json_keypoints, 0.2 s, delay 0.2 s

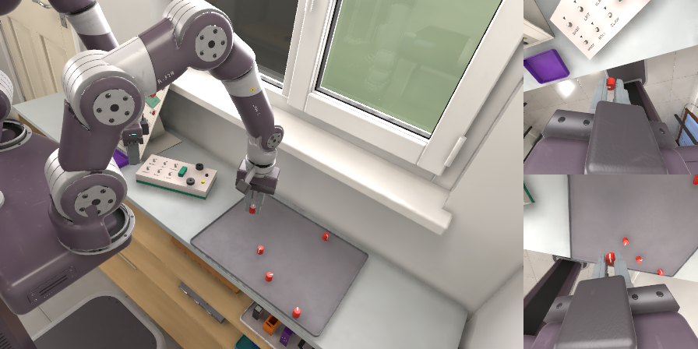R 403 -300 886, 0 0 -100, 42 -91 0, 16. L 312 60 886, 0 0 -100, -45 -89 0, 16. Base. Camera -137 -638 1507, 66 41 -63, 60 -79 13
{"right": {"points": [402.2, -299.7, 1005.9, 395.0, -283.4, 885.9, 410.2, -316.4, 886.0]}, "left": {"points": [311.3, 59.7, 1006.0, 303.6, 43.3, 886.0, 320.0, 75.7, 886.0]}, "base": [0.0, 0.0, 0.000]}

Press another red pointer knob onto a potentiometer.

{"right": {"points": [402.3, -298.2, 1006.5, 398.5, -289.4, 886.4, 406.9, -307.7, 886.5]}, "left": {"points": [311.4, 61.3, 1005.9, 307.3, 51.9, 885.9, 316.4, 69.8, 885.9]}, "base": [0.0, 74.8, 0.001]}
